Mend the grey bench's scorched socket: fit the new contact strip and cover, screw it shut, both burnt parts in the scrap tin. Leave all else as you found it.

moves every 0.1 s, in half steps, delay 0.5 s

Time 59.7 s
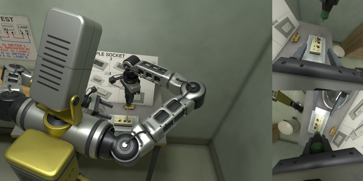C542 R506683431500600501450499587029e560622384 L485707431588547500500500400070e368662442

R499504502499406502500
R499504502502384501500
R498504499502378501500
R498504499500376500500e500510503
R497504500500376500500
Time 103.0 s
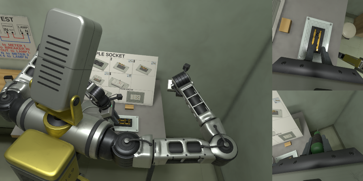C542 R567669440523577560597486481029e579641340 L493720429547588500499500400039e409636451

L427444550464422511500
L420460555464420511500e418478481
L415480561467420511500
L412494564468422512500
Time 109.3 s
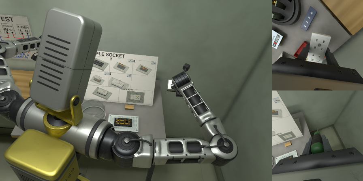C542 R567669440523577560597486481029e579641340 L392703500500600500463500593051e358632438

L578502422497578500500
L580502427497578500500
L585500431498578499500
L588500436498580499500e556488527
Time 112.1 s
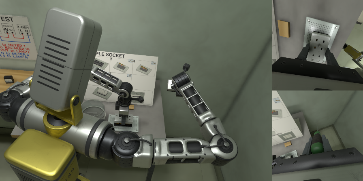C542 R567669440523577560597486481029e579641340 L501721431501600500499500400051e433643444

L500508497
hold
hold
L500500500
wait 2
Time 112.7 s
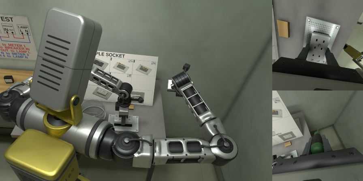C542 R567669440523577560597486481029e579641340 L501722431500600500499500400051e433643444

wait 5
L500502500
L500506500
L500508500
L500508500
L500508500
L500508500
L500506500
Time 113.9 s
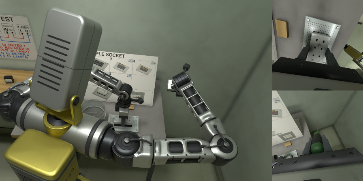C542 R567669440523577560597486481029e579641340 L500723431500600500499500400051e434644444

hold
hold
hold
hold
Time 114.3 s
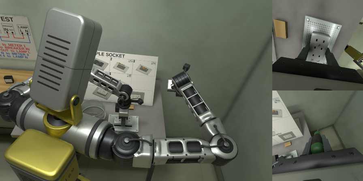C542 R567669440523577560597486481029e579641340 L500725431500600500499500400051e434645444

L500502500500500500521
hold
hold
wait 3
R474500496491492498500 L497476500
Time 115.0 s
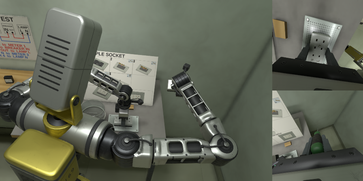C542 R567669440523577560597486481029e579641340 L500725431500600500499500400051e434645444

R444500494480484496500 L497454500
R419500490471476493500 L494454500501500487500
R407500488467470492500 L489472501500500473500
R400500487464466492500 L486482501499500465500
R396500486463466494500 L484486500499500465500
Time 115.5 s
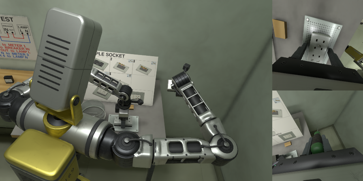C542 R567669440523577559597486481029e579641340 L500725431500600500499500400072e434645444

R396500486463466497500 L484488500499500465500
R397500487465464501500 L483488501499500465500
R397498487466462502500 L482490500499500462500
R398498486468462504500 L482490500499500462500
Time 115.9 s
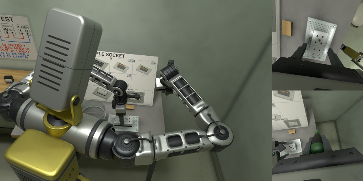C542 R549669438517588545598479504029e578638351 L499717431513599500499500400072e427640447

R404500485468464506500 L480490498499500465500
R416506487472468508500e456490560 L480490498499500465500
R441524491482478505500 L482488500499500462500
R467538495492490503500 L482486500499500462500e418540484
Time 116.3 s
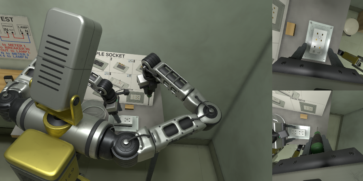C542 R527669435509597524592483535029e572633369 L495714431539592500499500400072e411641451

R489548498 L482486500500500463500
R497546500500500500500 L480486498500500463500
R500530500 L479486500500500463500
L479486500499500465500
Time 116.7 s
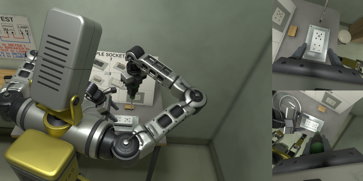C542 R508670432502600503581497559029e562631384 L491712431562578500499500400072e393647452

L486492501500500479500
hold
hold
hold
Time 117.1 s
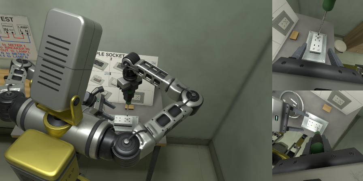C542 R505680431501600501579499561029e561635387 L487709431581558500499500400072e376657447

hold
L500500500
hold
hold
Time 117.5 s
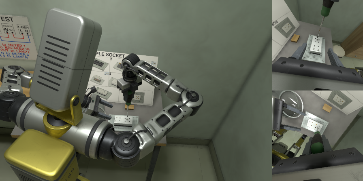C542 R505680431501600501579498561029e561635387 L485707431588547500499501400072e367664441

R501506498497496500500
R501514498496492499500
R500516500497490500500
R500512500500490500500
R500512500
R500514500500506500500
R500510500500548500500
R500508500500594500500
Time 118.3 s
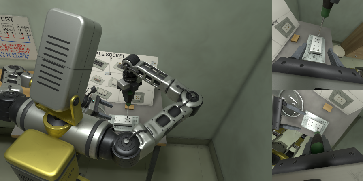C542 R505681431501600500578499563029e561636387 L485707431588547500499500400072e367664441

R502508501500618500500
R502506501500622500500e504494495
R500506500500622500500
R500506500500622500500
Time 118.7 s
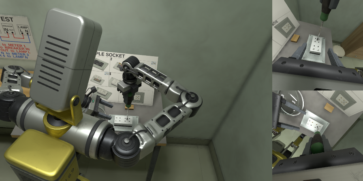C542 R505684431501600499576499565029e561637387 L485707431588547500499500400072e367664441

R500506500500622500500e501490496
R500506500500622500500
R500506500500624500500
R500506500500624500500
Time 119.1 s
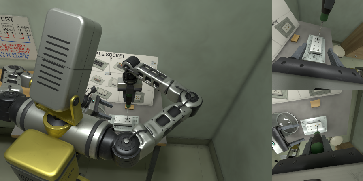C542 R505684431501600498600499494029e561637387 L485707431588547500499500400072e367664441

R501506498502622501500
R501506498502622501500
R500506500500622500500e500486497
R499506502500622500500
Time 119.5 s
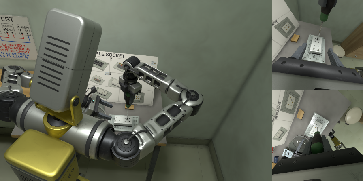C542 R505684431500600498559499419029e561634386 L485707431588547500499500400072e367664441

R500506500500622500500
R502506501500622500500
R502506501500622500500
R500506500500624500500e500488497
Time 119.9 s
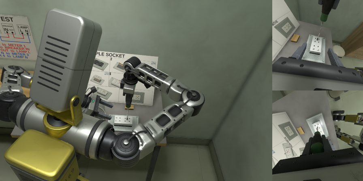C542 R506684431498600500474500404029e562633385 L485707431588547500499501400072e367664441

R500506500501624498500
R500506500500622500500
R502506501500622500500e494484500
R500506500500622500500
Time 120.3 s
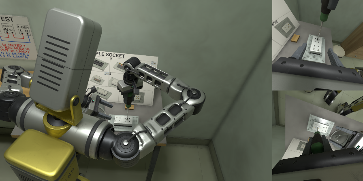C542 R506684431499600501409499460029e562631385 L485707431588547500499501400072e367664441

R500506500500622500500
R500506500500622500500
R500506500500622500500
R500506500500616500500
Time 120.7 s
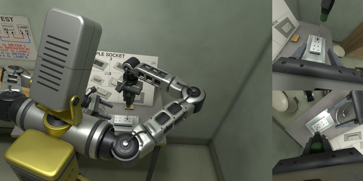C542 R505684431500600501407499536029e561628384 L485707431588547500499501400072e367664441

R502506501500574500500
R502506501500528500500
hold
hold
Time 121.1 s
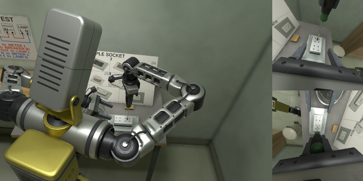C542 R506684431501600501469499595029e560625384 L485707431588547500499500400072e367664441

R500498500
R500492500500492500500
R500490500500452500500e498494499
R500490500500406500500
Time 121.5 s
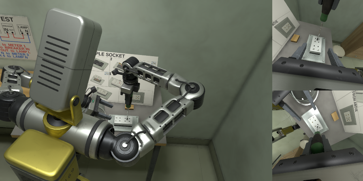C542 R505684431501600500534499594029e560624384 L485707431588547500499501400072e367664441

R502496501500384500500
R502500501500380500500
R500500500500378500500
R499498502501378498500
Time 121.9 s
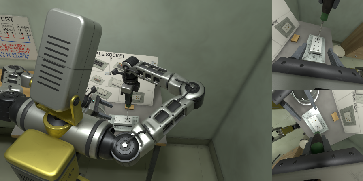C542 R505683431501600500528499596029e560623384 L485707431588547500499500400072e367664441

R500500500500378500500e503510500
R500500500500378500500
R500500500500378500500
R500500500500378500500
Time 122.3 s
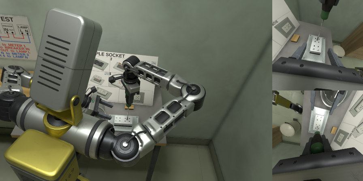C542 R506683431500600501447499585029e561625384 L485707431588547500499500400072e367664441

R500500500500380500500
R500500500500380500500e502508501
R500500500500378500500
R500500500500378500500
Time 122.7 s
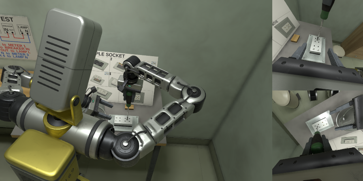C542 R506683431500600501401499512029e561628384 L485707431588547500499500400072e367664441

R500500500500378500500
R500500500500378500500
R500500500500378500500e496504505
R498500499500378500500
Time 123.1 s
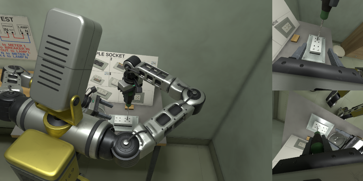C542 R506683431499600501421500439029e562631385 L485707431588547500499500400072e367663441

R497498500500378500500
R500500500500378500500
R502500501500378500500
R500500500500388500500
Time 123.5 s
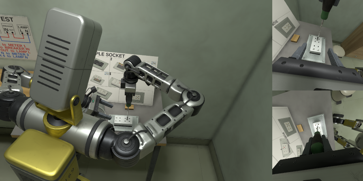C542 R506683431499600499510499400029e562634385 L485707431588547500499500400072e367663441

R500500500498428499500
hold
R500500500500496500500
hold
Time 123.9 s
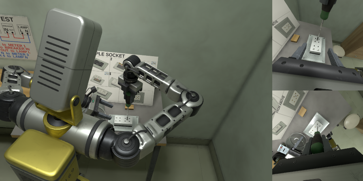C542 R506683431500600499584500446029e561636386 L485707431588547500499500400072e367664441

R500500500
R500508500
R500514500500508500500e501500498
R500512500500548500500e503496497
